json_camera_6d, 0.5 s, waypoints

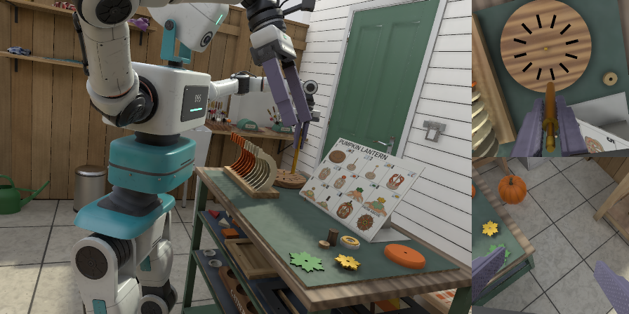R 120 -77 640, 32 95 3, -38 16 -91, 128. L 276 -49 1468, -16 96 23, 95 8 30, 17. Base. Camera 459, 16 -96 -24
{"right": {"position": [0.120, -0.077, 0.640], "rotation": [0.867, -0.278, -0.413, -0.383, 0.157, -0.910], "gripper": 0.128}, "left": {"position": [0.276, -0.049, 1.468], "rotation": [-0.272, -0.268, 0.924, 0.950, 0.080, 0.303], "gripper": 0.017}, "base": [0.000, 0.000, 0.000]}

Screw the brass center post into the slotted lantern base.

{"right": {"position": [0.120, -0.077, 0.640], "rotation": [0.867, -0.278, -0.413, -0.383, 0.157, -0.910], "gripper": 0.128}, "left": {"position": [0.258, -0.064, 1.538], "rotation": [-0.879, -0.245, 0.409, 0.451, -0.147, 0.880], "gripper": 0.000}, "base": [0.000, 0.000, 0.000]}
